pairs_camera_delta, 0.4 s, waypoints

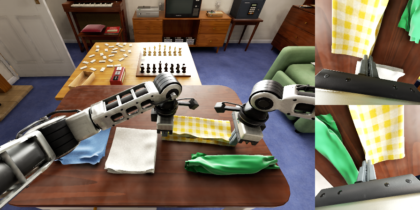R 262 123 495, 0 70 72, 19 -70 69, 2. L 26 99 521, 1 70 71, -9 71 -70, 2. Base. Head 0 46. Camera 1276, 0 -70 -72

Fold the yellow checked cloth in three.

R: position x=-2 y=+16 z=-2 rotation rx=-0.1 ry=+0.0 rz=+0.0 grip=+3 | L: position x=-1 y=+14 z=-3 grip=+2 | base forward=+0 left=+0 turn_left=+0.0
